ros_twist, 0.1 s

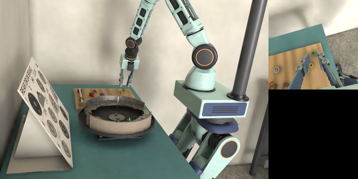R 274 -404 53, 0 -39 -92, -100 0 0, 30. Base. Camera 631 1041 514, -26 -91 -32, -96 25 9

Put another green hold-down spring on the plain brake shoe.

twist: {linear: {x: -0.001, y: -0.004, z: 0.002}, angular: {x: 0.00, y: 0.00, z: 0.00}}
gripper: {position: 0.030}
cmd_vel: {linear: {x: 0.000, y: 0.000}, angular: {z: 0.00}}
